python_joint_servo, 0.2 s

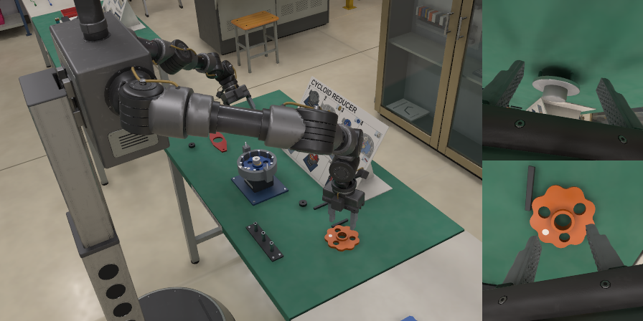R joints 79 35 -120 73 -52 1 -75, 547 -362 73, 0 0 -100, 45 -89 0, 56. L joints 57 26 -125 11 -6 67 52, 610 398 36, 12 -60 -79, 98 20 0, 90. Torso joints 894. Base. Camera -126 -1241 1116, 31 75 -59, 89 -45 -9
right.servo_j([1.375, 0.612, -2.099, 1.278, -0.914, 0.018, -1.317])
right.gripper.move(0.056)
left.servo_j([0.999, 0.452, -2.188, 0.183, -0.103, 1.170, 0.910])
left.gripper.move(0.090)
torso.move(0.894)
base.move(0.000, 0.000, 0.000)

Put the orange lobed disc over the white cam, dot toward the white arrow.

right.servo_j([1.375, 0.611, -2.100, 1.278, -0.914, 0.016, -1.317])
